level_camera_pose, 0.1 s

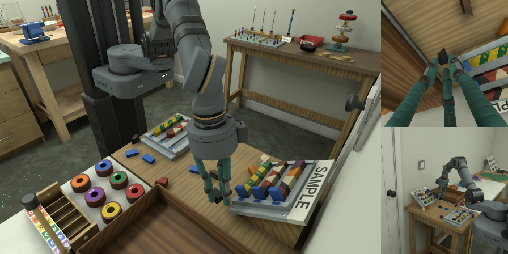R 66 467 357, 15 98 -14, 41 7 91, 27. Base. Camera 531, -1 59 80, 100 1 0
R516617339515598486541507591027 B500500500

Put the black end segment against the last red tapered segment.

R511615348511598486558505581022
